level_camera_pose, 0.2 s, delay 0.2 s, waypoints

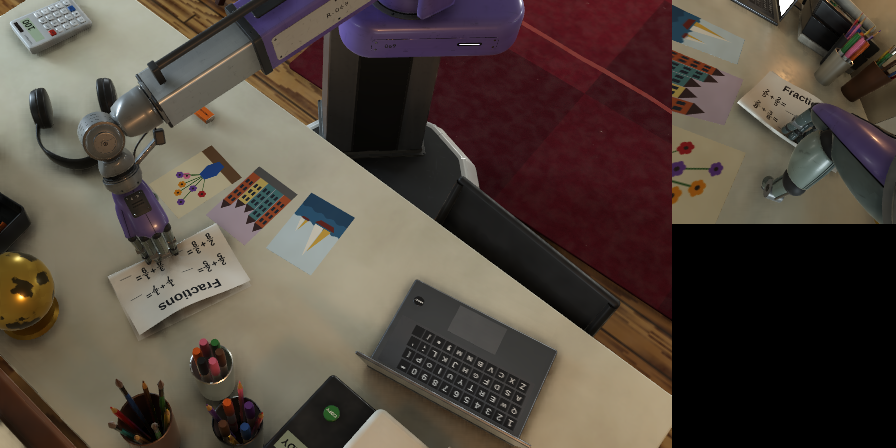R -275 1245 714, 1 99 15, 50 12 -86, 69, tips 15 5 122, 21 90 123, 4 87 122, -12 90 119, -28 91 104. Camera 1264, 3 86 51, 100 -3 0
R431811428501599515550512414069t500500500i500500500m500500500r500500500l500500500

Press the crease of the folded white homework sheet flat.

R435805432501599516550513414072t500499501i500499500m499507502l500500501
